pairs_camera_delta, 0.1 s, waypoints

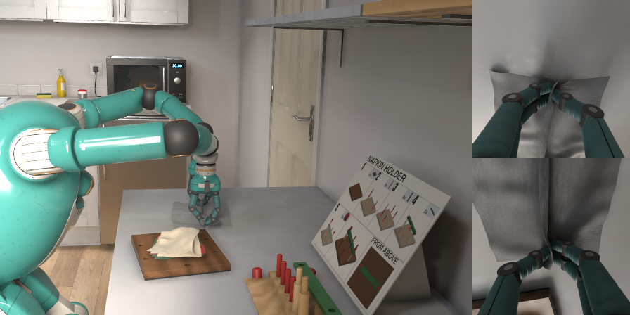R -94 190 1619, -2 97 22, 99 -1 15, 0, tips 0 -10 145, 12 6 147, -12 4 146. L -118 147 1807, -3 97 22, 99 -1 15, 0, tips 0 8 145, 12 -6 146, -12 -10 146. Base. Camera 559, 3 -98 -22

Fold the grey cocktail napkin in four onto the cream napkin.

R: position x=+0 y=-7 z=-2 rotation rx=-0.2 ry=-0.4 rz=+0.0 thumb thumb_x=+0 thumb_y=+15 thumb_z=-8 index index_x=+0 index_y=-13 index_z=-6 middle middle_x=+0 middle_y=-11 middle_z=-5 | L: position x=+0 y=-7 z=-2 rotation rx=-0.1 ry=-0.4 rz=+0.4 thumb thumb_x=+0 thumb_y=-14 thumb_z=-7 index index_x=+0 index_y=+10 index_z=-4 middle middle_x=+0 middle_y=+11 middle_z=-4 | base forward=+0 left=+0 turn_left=+0.0
